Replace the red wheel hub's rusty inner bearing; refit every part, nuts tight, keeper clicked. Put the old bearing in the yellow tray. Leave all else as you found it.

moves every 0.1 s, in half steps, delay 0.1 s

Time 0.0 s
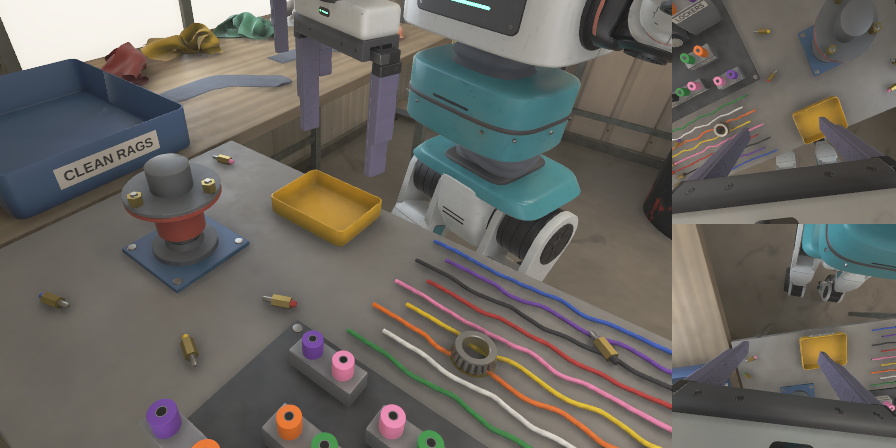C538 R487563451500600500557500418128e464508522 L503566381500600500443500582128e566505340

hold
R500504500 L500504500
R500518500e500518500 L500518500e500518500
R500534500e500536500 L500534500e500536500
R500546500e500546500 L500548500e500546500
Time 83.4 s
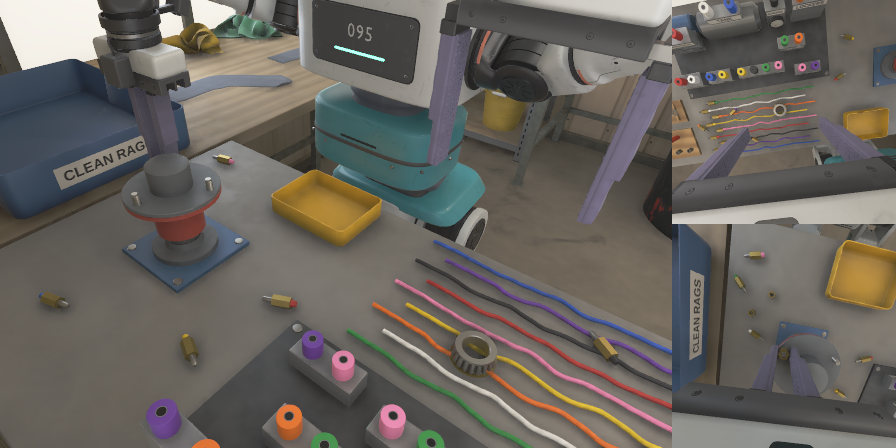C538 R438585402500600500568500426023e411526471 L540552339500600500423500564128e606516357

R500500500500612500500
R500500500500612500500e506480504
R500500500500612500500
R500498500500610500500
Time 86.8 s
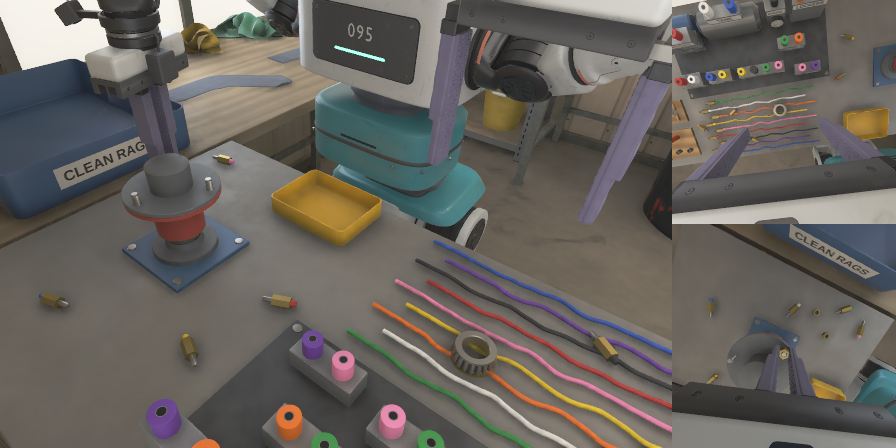C538 R438585402500600500522500598016e422503474 L540552339500600500423500564128e606516357

R500500500500394500500
R500500500500390500500
R500500500500390500500
R500500500500390500500e486522497
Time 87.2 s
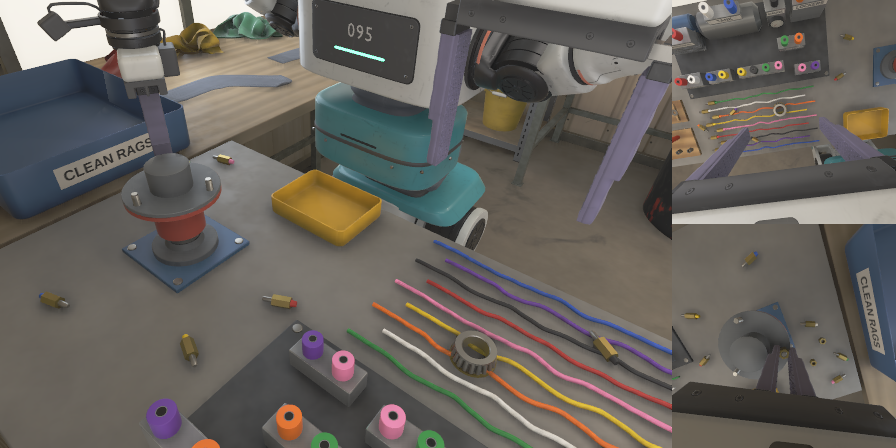C538 R438585402500600500444500583016e418509474 L540552339500600500423500564128e606516357

R500500500500390500500
R500500500500388500500
R502500499500388500500
R502500499500390500500e492518497
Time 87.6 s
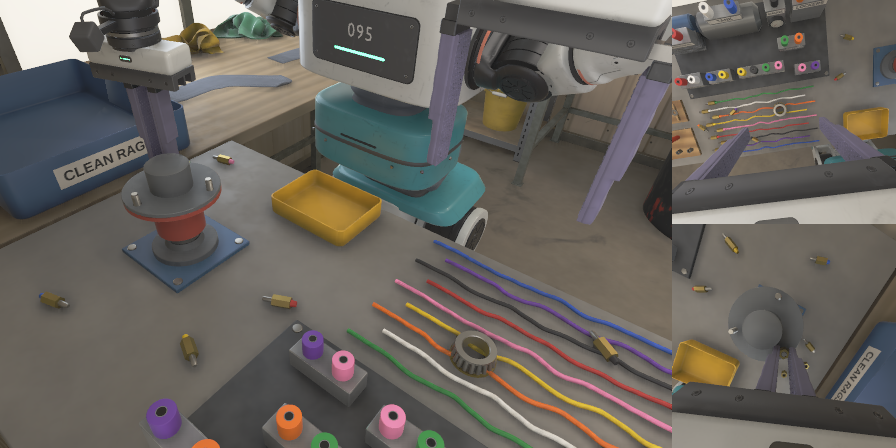C538 R438585402500600500401500514016e415514473 L540552339500600500423500564128e606516357

R502500499500390500500
R502500499500388500500
R502500499500388500500
R502500499500388500500e494516496
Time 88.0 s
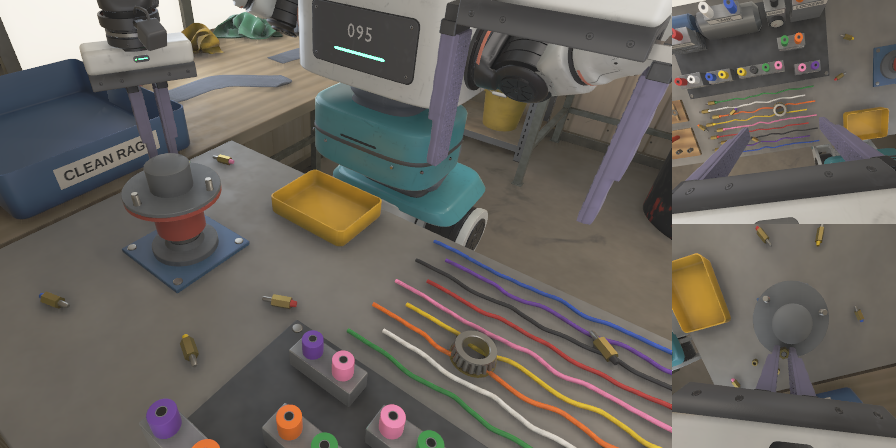C538 R438585402500600500423500436016e413519473 L540552339500600500423500564128e606517357

R502500499500388500500
R502500499500390500500
R502500499500390500500e494516496
R502500499500388500500
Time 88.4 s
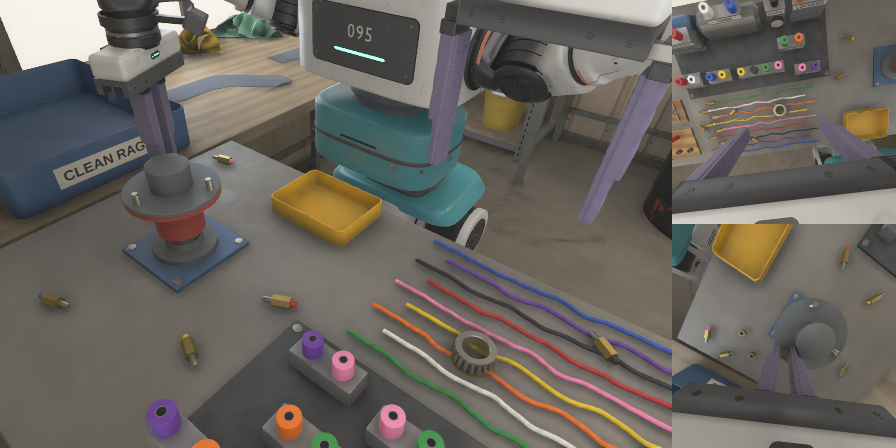C538 R438585402500600500496500400016e412523472 L540552339500600500423500564128e606516357

R502500499500388500500
R502500499500388500500e497514497
R502500499500390500500
R502500499500390500500
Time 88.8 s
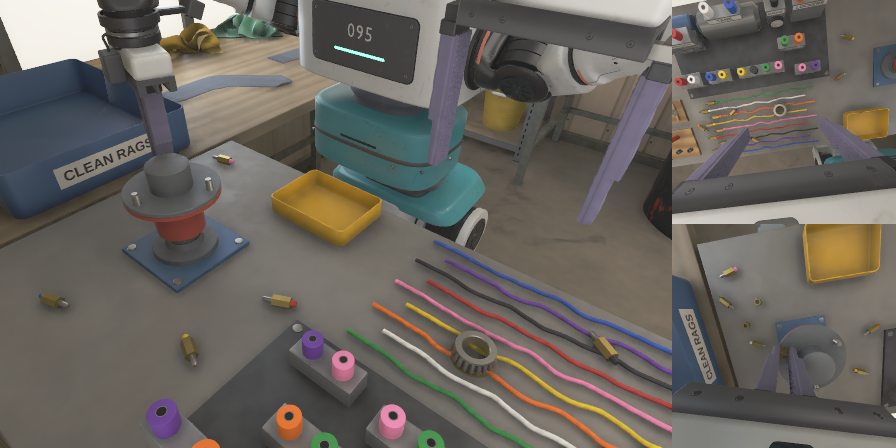C538 R438585402500600500571500430016e411526471 L540552339500600500423500564128e606517357

R502500499500390500500
R502500499500400500500e497508499
R502500499500416500510
R500500500500450500507
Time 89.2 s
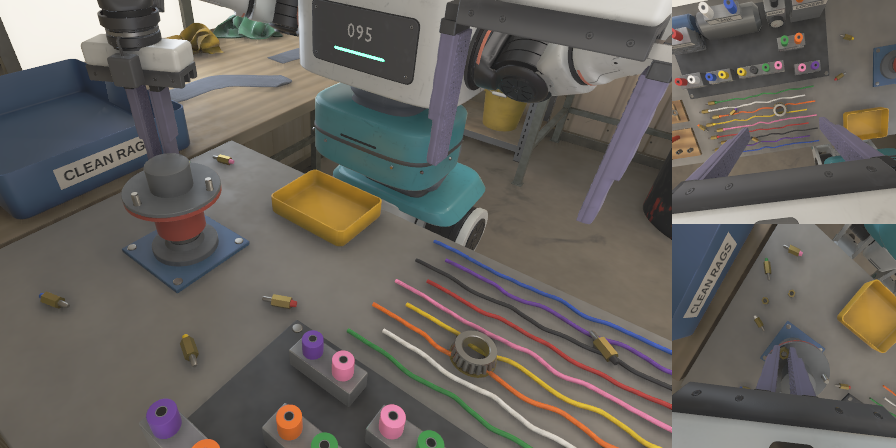C538 R438585402500600500600500496016e410529471 L540552339500600500423500564128e606516357

R500500500500482500500
hold
R500500500500506500500
R500502500500536500500
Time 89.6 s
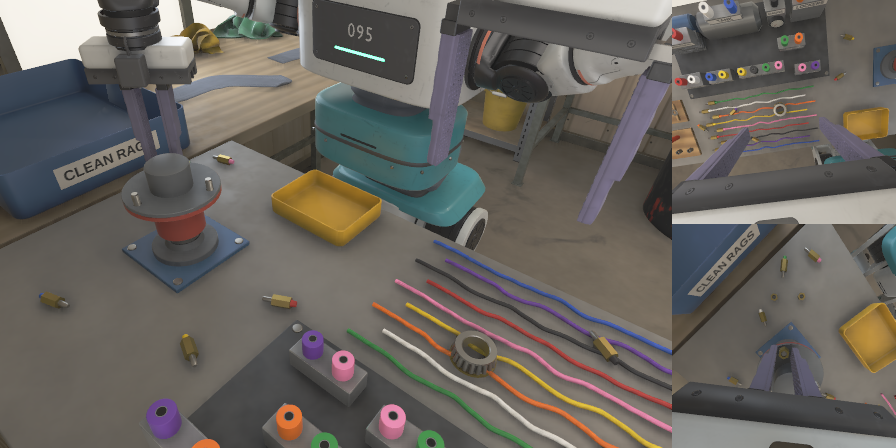C538 R438585402500600500600500499023e410529471 L540552339500600500423500564128e606516357

R500500500500568500500
R500500500500592500500
R500500500500606500500e504482505
R500500500500610500500
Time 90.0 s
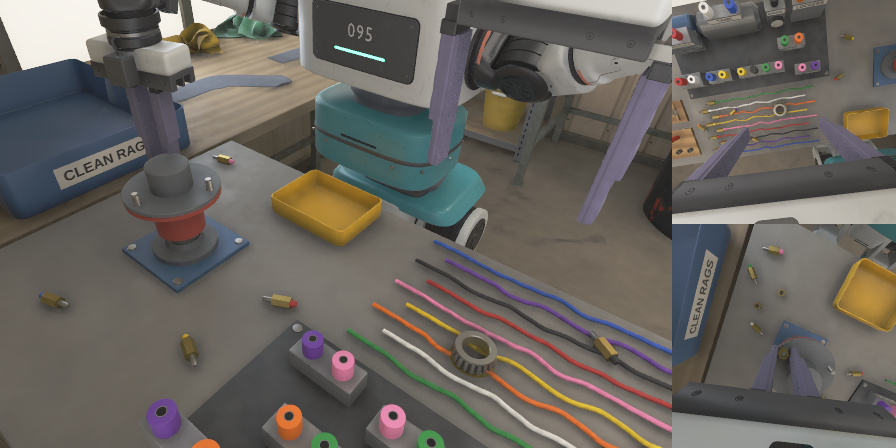C538 R438585402500600500582500443023e410527471 L540552339500600500423500564128e606516357

R500500500499610498500
R500500500500612500500e504482505
R500500500500612500500
R500498500500610500500
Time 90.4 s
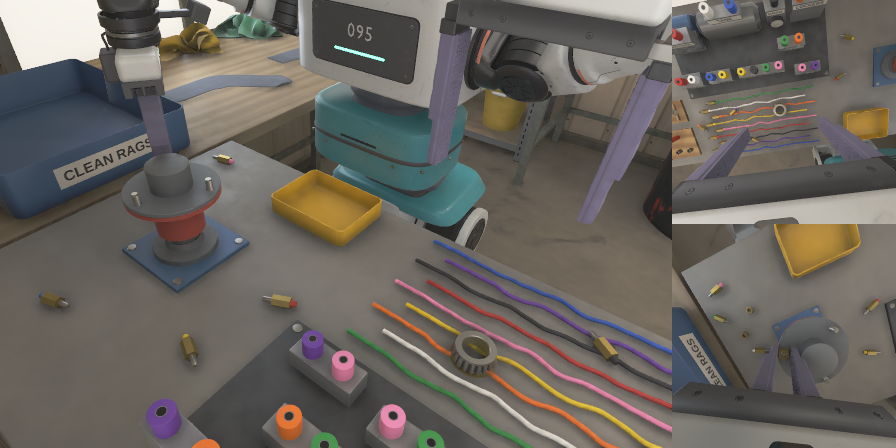C538 R438585402500600500512500401023e411523472 L540552339500600500423500564128e606516357

R500500500500610500500e507482506
R500500500500612500500
R501500502500612500500
R500500500500610500500
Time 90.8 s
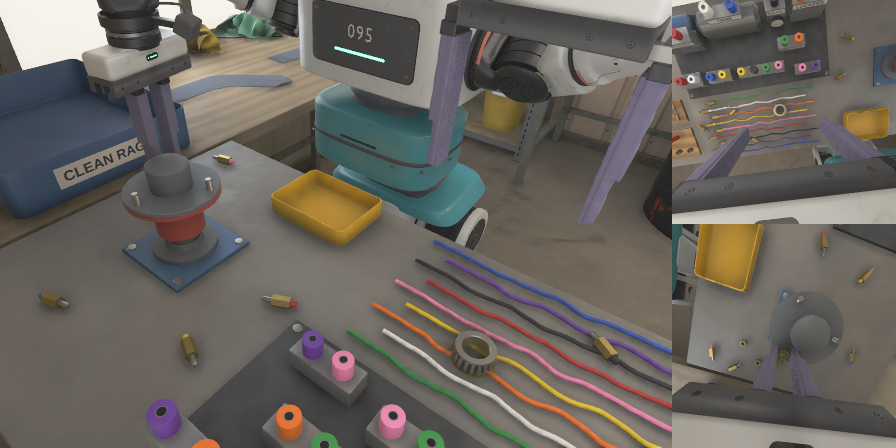C538 R438585402500600500427500432023e413520473 L540552339500600500423500564128e606517357

R502500499500610500500e509476505
R500500500498612501500
R500500500498612501500
R500500500500610500500
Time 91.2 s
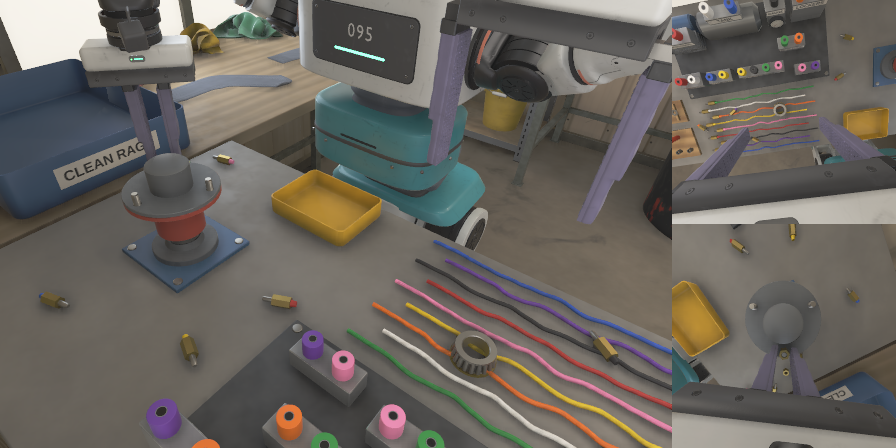C538 R438585402500600500400500498023e415515473 L540552339500600500423500564128e606516357

R500500500500610500500e514474503
R500500500500612500500
R500498500500612500500
R500500500500610500500
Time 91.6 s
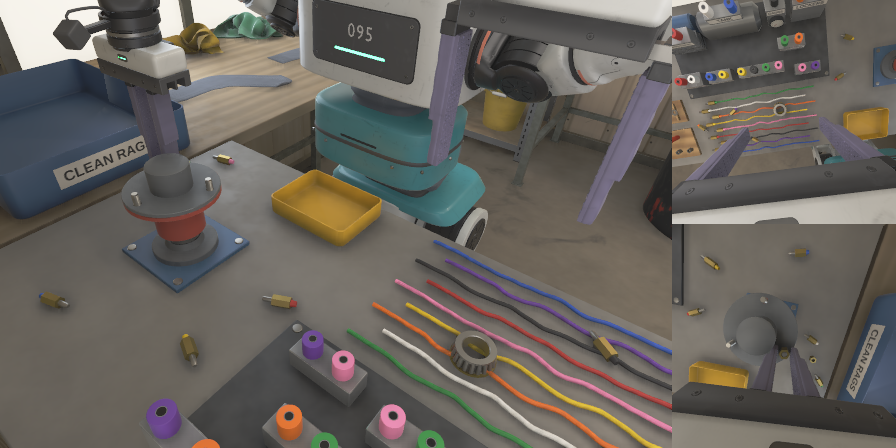C538 R438585402500600500440500580023e418510474 L540552339500600500423500564128e606516357

R500500500500610500500e519472503
R500500500500610500500
R500498500500610500500
R500500500500600500500
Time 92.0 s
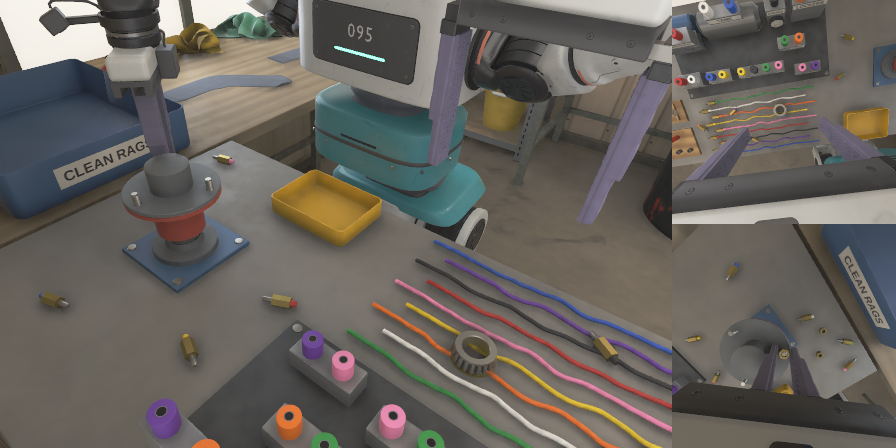C538 R438585402500600500508500600023e421504474 L540552339500600500423500564128e606516357

R500500500500584500500
R500500500500550500500
hold
hold
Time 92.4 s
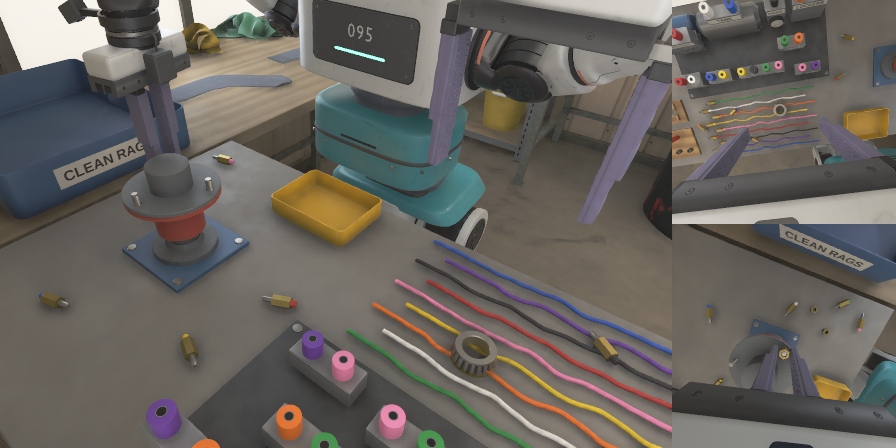C538 R438585402500600500547500588023e423502474 L540552339500600500423500564128e606516357

R500500500500498500477
hold
R500500500500500500500
hold
